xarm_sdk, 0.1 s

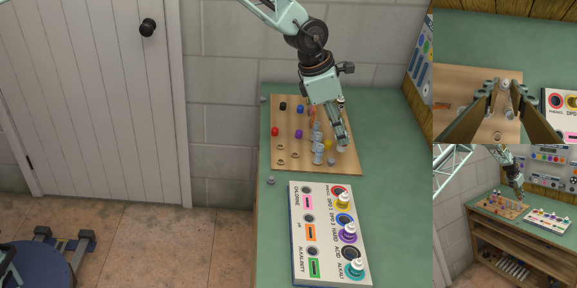R 1145 267 110, 44 1 -90, -2 -100 -2, 27. Camera 887 -667 821, -9 76 -64, 99 11 0
arm.set_servo_cartesian([1145.4, 267.3, 109.7, -178.9, -25.9, -1.5])
arm.set_gripper_position(128)

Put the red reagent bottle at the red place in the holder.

arm.set_servo_cartesian([1138.3, 213.5, 109.0, -180.2, -25.3, -7.2])
arm.set_gripper_position(112)
